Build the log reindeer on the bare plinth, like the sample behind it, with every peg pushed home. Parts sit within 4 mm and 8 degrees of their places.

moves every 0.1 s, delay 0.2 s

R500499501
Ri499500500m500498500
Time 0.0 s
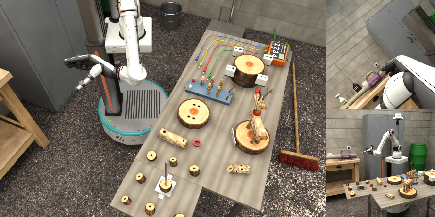C553 R395712459411515457455486588136t521485675i530648677m506649678r482650673l460647646e457646535

Ri497500500m500473498r500485502l500497502
Ri494500500m501437479r501441491l502469509
Ri493500499m502424446r502417458l509424494
Rm503448440r503433425l510416454
Rm502480459r502472437l506449436
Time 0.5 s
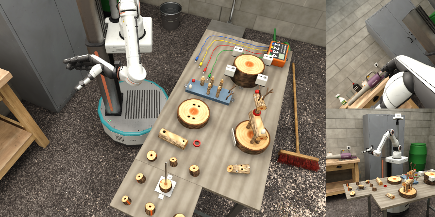C553 R394712459411515457455486588117t521484675i525648677m506597664r483604669l462623654e457646535

Rm501496485r501496469l501488453
Rm500499492r501500493l500502480
Rm500500494r500500497l501500495
Rr500500498l501500497 B499498500
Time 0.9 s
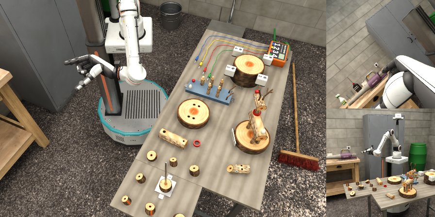C553 R394712459411515457455486588097t521484675i522643678m509562611r485557596l469554590e457646535

B496492500
B493484500
Rl500501499 B489476500
B485469499
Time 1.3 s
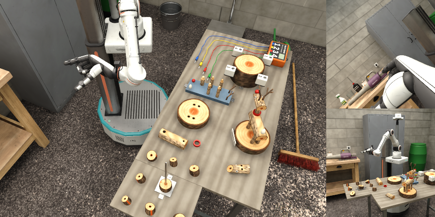C553 R394712457411514457455486588097t521484675i522643678m509562606r486557594l470555586e456646532

R500500500 B482462499
B479455499
B476450499
B474447499
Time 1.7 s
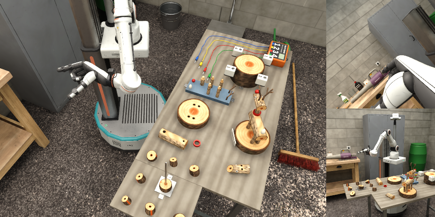C553 R388712445411514457455486588097t521484675i522643678m509562606r486557594l469555585e451646521

B472442499
B471439499
B471437499
B471437499
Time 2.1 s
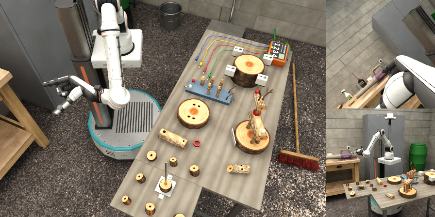C553 R375712418411515458456486589097t521484675i522643678m509562606r486557594l469555585e436646490

B470437499
B470438499
B471440499
B473443499
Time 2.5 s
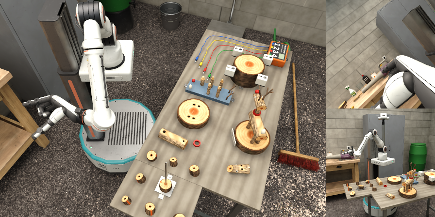C553 R362712390410515458456486589097t521484675i522643678m509562606r486557594l469555585e424646463

B475447499
B478452499
B480458499
B483465500
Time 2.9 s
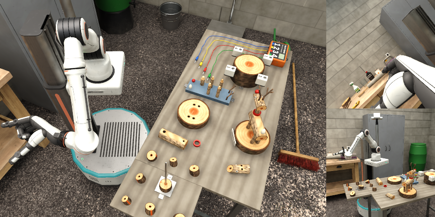C553 R350712366410515458456486589097t521484675i522643678m509562606r486557594l469555585e413646439

B486471500
B490478500
B494486499
B497494500
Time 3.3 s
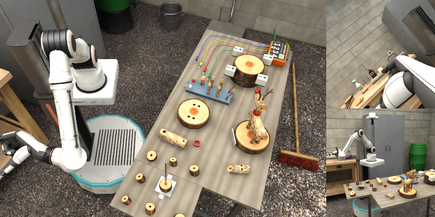C553 R343712351410515458457486589097t521484675i522643678m509562606r486557594l469555585e407645426

hold
hold
hold
hold
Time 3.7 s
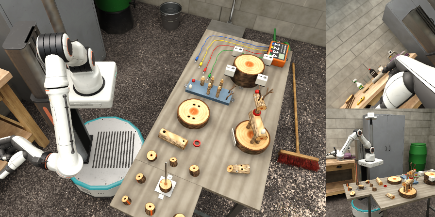C553 R342712349410515458457486589097t521484675i522643678m509562606r486557594l469555585e406645425

R511504492504496497500t500505501i500497500
R522508483508492493500t500510501i500491500
R534512476511489490500t500514501i500492500
R539515472513486488500t500513500i500494498
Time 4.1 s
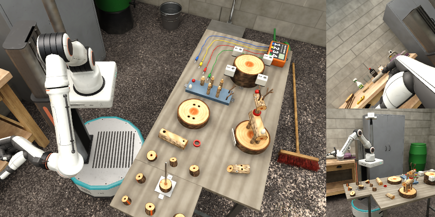C553 R345714346413519455452484586091t522488676i522638679m509562606r486557594l469555585e408645425

R543516471514484488500t500512500i500492499
R545515473514484489500t500512500i500489500
R547514476513483489500t500512500i500487500
R548514478512483489500t500511500i500488500
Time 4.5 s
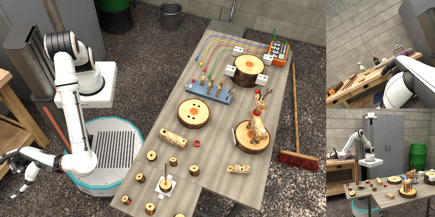C553 R363722333427542445433478571068t522505677i522627678m509562606r486557594l469556585e414645427

R550513480511483490500t500510500i500488500
R550512481510483491500t500510500i500488500
R551511484510482491500t500510500i500488500
R552509486509482491500t500509500i500488500
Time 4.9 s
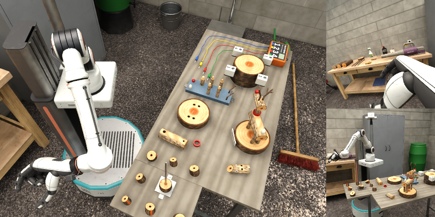C553 R385730322449561440416478549046t522519677i522611678m509562606r486557594l469556585e419645429

R553507489508483492500t500509500i500495500
R555507490508482493500t500499500
R555506492508482493500t500506499i500492498m500500498r500500498l501500498
R555504494507482493500t500502500i499497500m500501500r500501500l501500500
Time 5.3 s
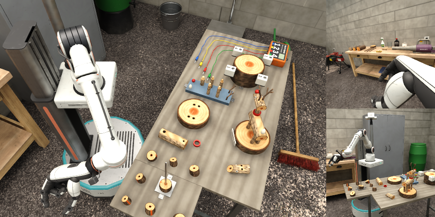C553 R409735316471573439404483524029t522531677i522600678m509562606r486557594l469556585e424644432

R556503496506482493500t500504500m500500501r500500501
R556503499505482493500t499500500m500500501r500500501
R556501500505482493500t500510499i501490498m500500498r500500498l500500498
R556499502505483494500t500501500i500500499m500500501r500500499l500500499
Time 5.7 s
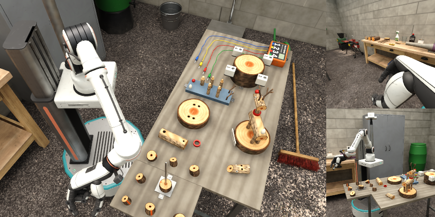C553 R435738313494581442401490498025t522533676i521597678m509562605r486557594l470555585e427643435

R556497504504483494500t500500501i499502500m500500501r500500501
R555497505503482494500i499505501l500500501
R555495507502482494500r500500501
R556494509502482494500
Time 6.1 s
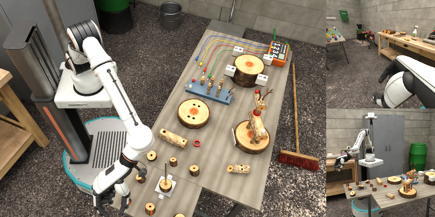C553 R460738314514585448404499472022t521535677i521596678m509562606r486557594l470555584e431643438

R554492511502483495500
R554491512501483495500l501500500
R554489513501483494500
R553488515500484494500
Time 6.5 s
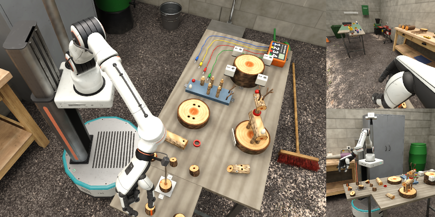C553 R486736317532584457414506449023t521535677i521597678m509562606r486557594l469556585e434642441

R551487517500484495500
R552486519499483495500
R551485521499483494500
R549486523499484494500
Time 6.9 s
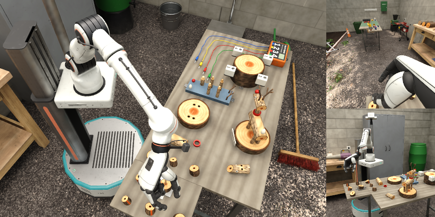C553 R507733323545582465427511432023t521535677i521597678m509562606r486557594l470556585e436642443

R547488526499485494500
R545492530500486495500
R541498535502487495500
R537504540504488494500
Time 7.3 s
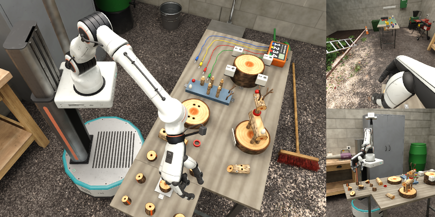C553 R533727334559578477448515416023t521535677i521597678m509562606r486557594l470556585e439641447

R534507543505489494500
R532508545505489495500
R531508548504489495500
R530507548504490494500
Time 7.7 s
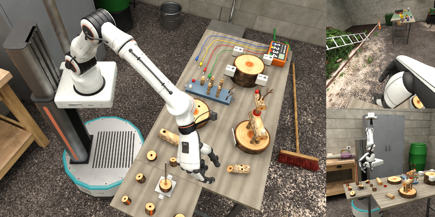C553 R550729352567574492464522409023t521535677i521597678m509562606r486557594l470556585e441641450

R529506550505490494500
R528506550505490494500
R526505551504490494500
R524504552504490494500
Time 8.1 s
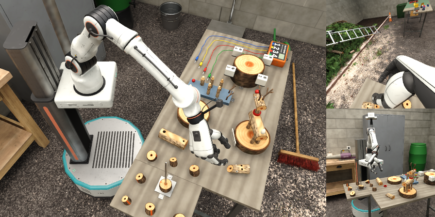C553 R564732373572569507480530407023t521535677i521597678m509562606r486557594l470556585e443640455

R523503554504490494500
R522503553504491494500
R521502555504491493500
R517501552503492493500
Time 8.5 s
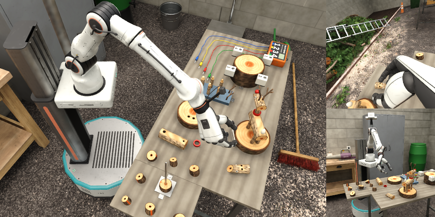C553 R576734396576562520496535407023t521535677i521597678m509562606r486557594l470556585e445639460

R509499533502495496500
R502499512
hold
hold
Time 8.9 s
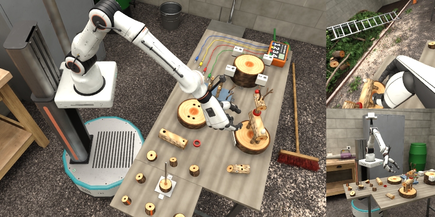C553 R583734413578556529507538408023t521535677i521597678m509562606r486557594l470556585e445639463

hold
R499499501
R503499514500498498500
R509499536501496495500
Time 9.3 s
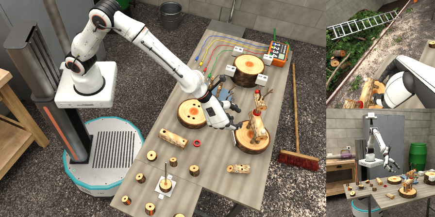C553 R583734413578555529507539408023t521535677i521597678m509562606r486557594l470556585e445639463

R511500542502495495500
R507499530501497496500
R502499519501498497500
R501499516501498498500
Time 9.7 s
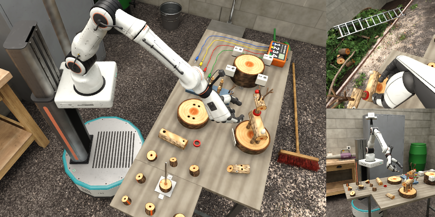C553 R587734426579551534514539409023t521535677i521597678m509562606r486557594l470556585e446638466

R502499516500498498500
R502499515500498498500
R502499515
R502499515500499498500
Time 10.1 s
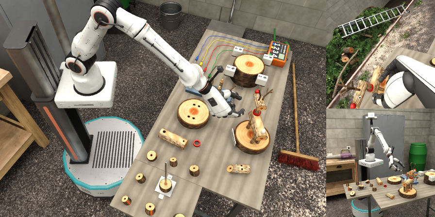C553 R588734433580548537518540410023t521535677i521597678m509562606r486557594l470556585e446638468

R503499522500499497500
R503500539500498495500
R502500554499497494500
R499501560499498493500
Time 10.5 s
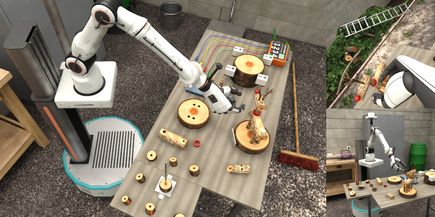C553 R590734439580545539521540411023t521535677i521597678m509562606r486557594l470556585e446638469

R494502559498499493500
R487506558497500494500
R479508555495502496500
R470512549492504498500
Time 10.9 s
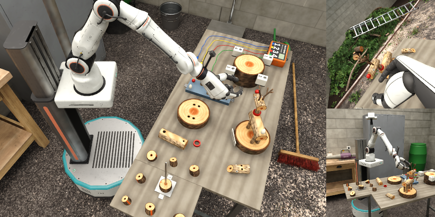C553 R589735467584538540527534410023t521535677i521597678m509562606r486557594l470556585e446636480

R462516542490505500500
R455520533488506503500
R451520524487506505500
R449519516487506507500
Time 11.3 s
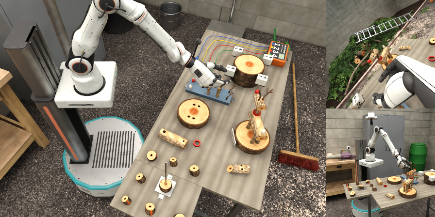C553 R575741487586542529521521405023t521535677i521597678m509562606r486557594l470556585e442635491

R454518510488506508500
R467517506490504506500
R484517503494502504500
R497517501498501502500
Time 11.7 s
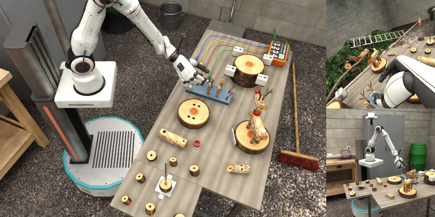C553 R555750493583555511511504401023t521535677i521597678m509562606r486557594l470556585e440634498

R505513500
R504507499500500500500
hold
hold
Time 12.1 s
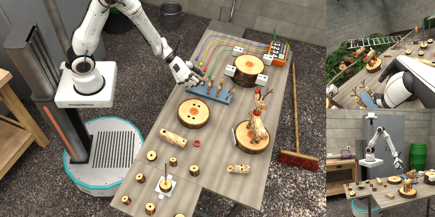C553 R554757493582557508510500400023t521535677i521597678m509562606r486557594l470556585e444637501

hold
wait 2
R498498499
hold
hold
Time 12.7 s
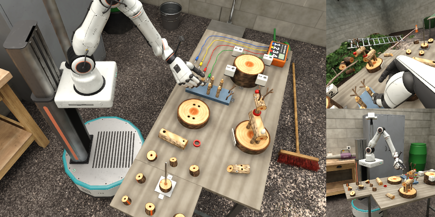C553 R554757493582557508510500400023t521535677i521597678m509562606r486557594l470556585e444637501

hold
R503514501
R506528502
R508535503
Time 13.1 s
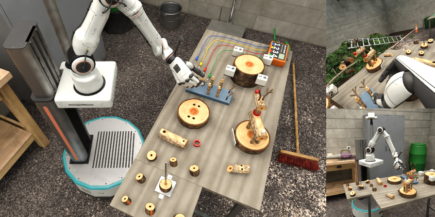C553 R554759493582557508510500400023t521535677i521597678m509562606r486557594l470556585e446638501

R508534503
R510525502
R513515501
R513509501
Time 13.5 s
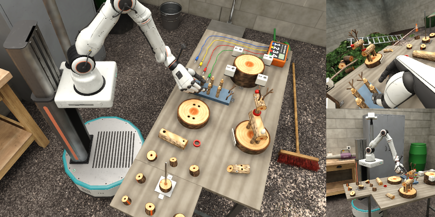C553 R559773495582557508510500400023t521535677i521597678m509562606r486557594l470556585e457649506

R510508500
R506504500
hold
hold
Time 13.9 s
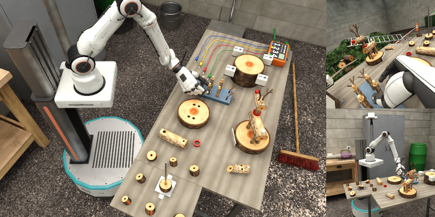C553 R563777495582557508510500400023t521535677i521597678m509562606r486557594l470556585e461652506

hold
Rt500505499i500498500
R499499499t500507499i500495500
hold
Rt500504500i500495500
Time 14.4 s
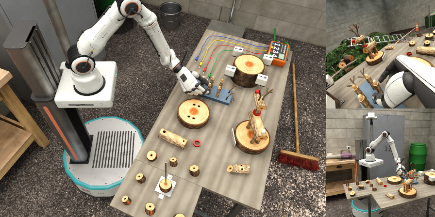C553 R564777495582557508510500400018t521539676i522595678m509562605r486557594l470556585e461653506

Rt500503500i500495500
Rt500503500i500495500
Rt500503500i500495500
Rt500503500i500495500
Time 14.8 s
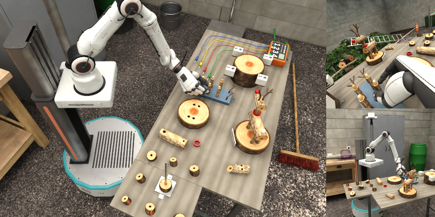C553 R564777495582557508510500400010t521544676i522589678m509562605r486557594l470556585e461653506

Rt500504500i501495500
Rt500504500i501494500
Rt500499500i500498500
Rt501505498i501493497m500500498r500500498l500500499
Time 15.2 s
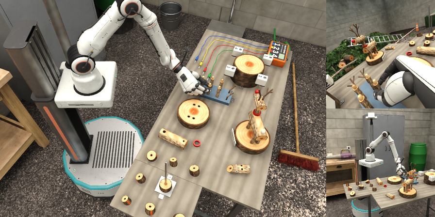C553 R564777495582557508510500400005t522547677i523584679m509562605r486557594l470556585e461653506

Rt501512496i502488495m500499495r500500496l500500496
Rt501517495i502486495r500500496l501501496
R499497499m500500495r500500496l501501496
R499488499m500500495r500500496l501501496
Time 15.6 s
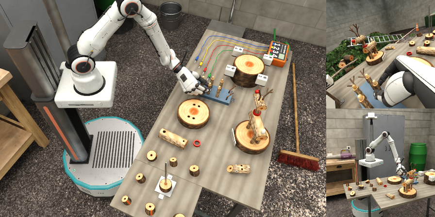C553 R564777495582557508510500400003t522547676i523581677m509561601r486557590l470556581e461653506

R498479498500501500500r500500496
R496476495500502500500m500500496r500501496l500501497
R493478489500504500500m500500496r500501496l500501497
R485482476500509500500
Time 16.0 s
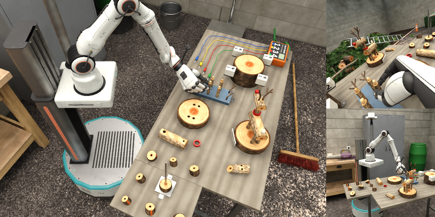C553 R563770494582557507508500400003t521548676i523581678m509561596r486557585l470557577e457648505

R476486464500514500500t502515495m500500496r500501497l500501497
R473487460500517499500
R473488459500517499500m500501497r499502498l500501498
R479494466500514500500
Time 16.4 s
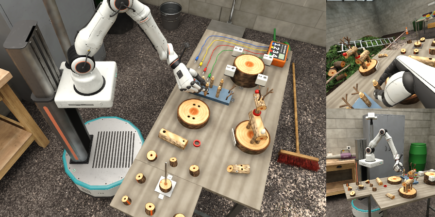C553 R554763480582557492490500400003t521548676i523582678m509562591r486558581l469559573e451642501

R485501475500510500500t502515496m500502498r499502498
R492508487500506500500
R496512494
R498509498
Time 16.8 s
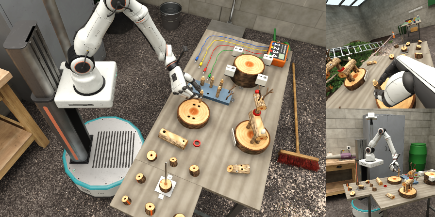C553 R547763469580557481476501403004t522548676i523582678m509564589r486560580l469559572e451642499

R499503499499501500500
hold
hold
hold
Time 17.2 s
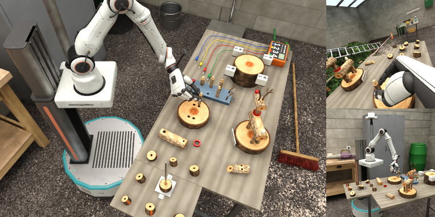C553 R547766469579557479475500403004t522548676i523582678m509564589r486560580l469559572e453643500

R499501500
R499504501500500499500
R500505500
R500505500
R499504499
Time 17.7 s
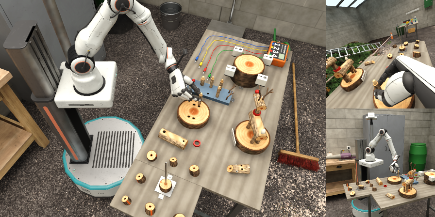C553 R547767469580557479475500403004t522548676i523582678m509564589r486560580l469559572e455645501

R498504500
R499504499
R499504499
R499504499
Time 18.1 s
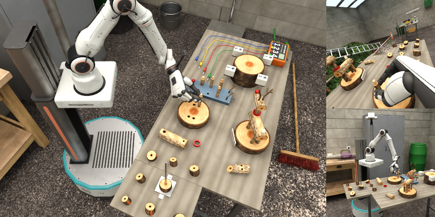C553 R547769469580557479475500403004t522548676i523582678m509564589r486560580l469559572e456646501

R499504500
R499505500
R499504499
R499502499
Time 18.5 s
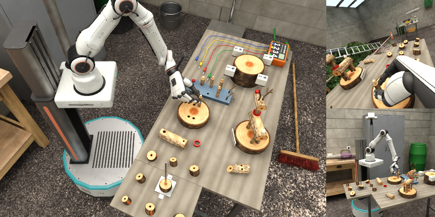C553 R547771469580557479475500403004t522548676i523582678m509564589r486560580l469559572e458648502

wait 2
Rt501509497i501492497
Rt500501500i500499500
Rt500499500i500501500
Rt500499500i500501500
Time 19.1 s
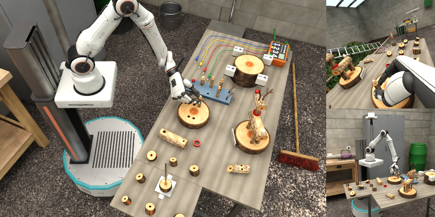C553 R547772469580557479475500403004t522548676i522582678m509564589r486560580l469559572e458648502

Rt500498500i500502500
Rt500498500i499502500
Rt500493500i499509500m500498504r500499502l501498503
Rt500490500i499512500m500499506r500499505l500499505
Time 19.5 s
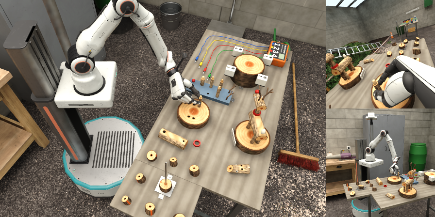C553 R547772469580557479475500403008t521545676i522584678m509564589r486560580l469559572e458648502

Rt500493500m499499511r501496507l501497505
Rr500498509l501498506
Rm500501505l500500505
Rm500500503r500501505l500500504
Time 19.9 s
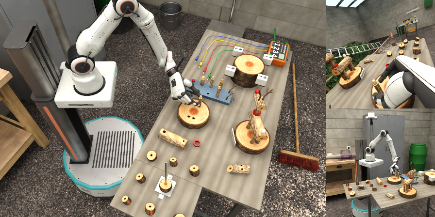C553 R547772469580557479475500403022t521536676i522597678m509562600r486556588l469556579e458648502

Rm500500503r500500503
R498499500m500500503r500500502l501500502
R495497500m500500503l501500502
R488491502
